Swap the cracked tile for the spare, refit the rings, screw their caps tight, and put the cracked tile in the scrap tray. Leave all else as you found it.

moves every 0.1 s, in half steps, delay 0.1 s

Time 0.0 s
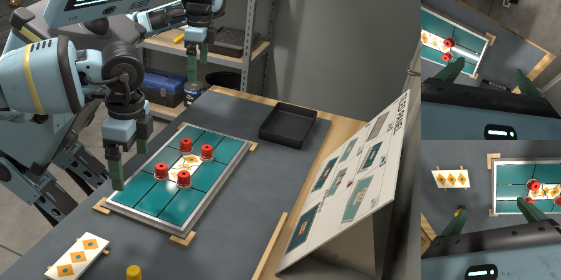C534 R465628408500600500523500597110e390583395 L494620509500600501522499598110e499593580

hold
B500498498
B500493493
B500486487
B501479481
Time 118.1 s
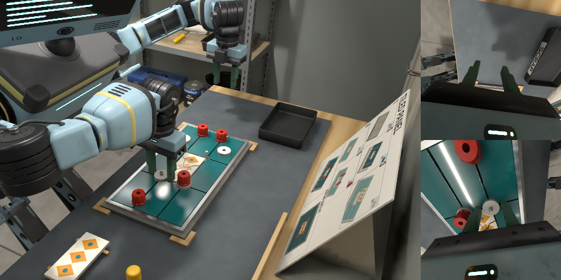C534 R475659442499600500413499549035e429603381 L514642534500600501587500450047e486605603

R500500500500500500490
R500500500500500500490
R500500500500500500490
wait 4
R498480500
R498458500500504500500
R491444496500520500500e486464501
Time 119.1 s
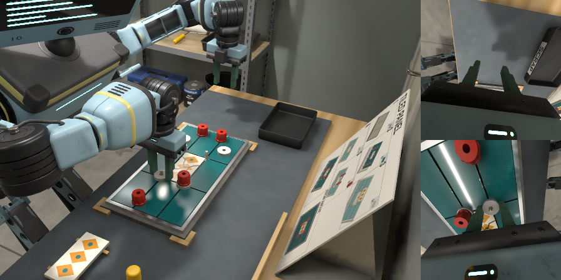C534 R475656442499600500413500549034e428601381 L514642534500600501587500450047e486605603

R482446489500540500500e476460494
R470464481500566500500e466468482
R461490477500586500500e463478477
R458508476500594502500e460484473
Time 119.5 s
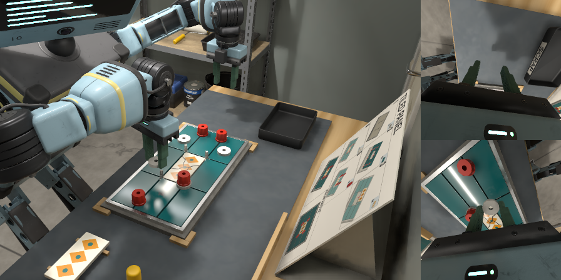C534 R470647440500600500437500578034e421594378 L514642534500600501587500450047e486605603

R461520477500588502500e465490476
R477542486500556500500
R493556495500522500500
R498550500
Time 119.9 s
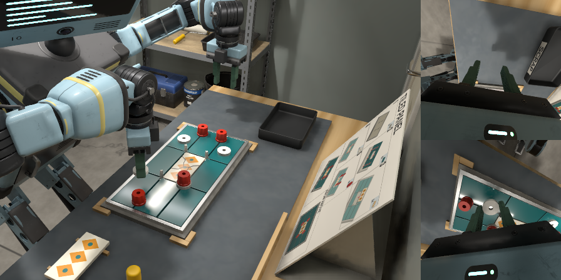C534 R464654436500600500484500599034e417595374 L514642534500600501587500450047e486605603

R500530500
R500512500
hold
hold
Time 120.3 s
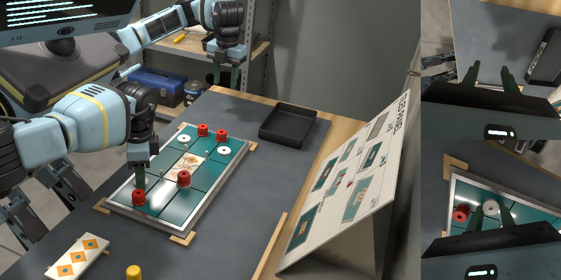C534 R464659436499600500485500599034e418597374 L514642534500600501587500450047e486605603

R500502500500500500514
R500502500500500500512
R500502500
hold
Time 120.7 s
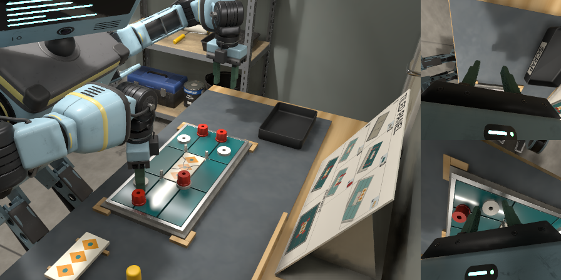C534 R464660436499600500485500599046e418597374 L514642534500600501587500450047e486605603

R500496500
R500480500
R502460500500502500500
R506446501500518500500e491468508
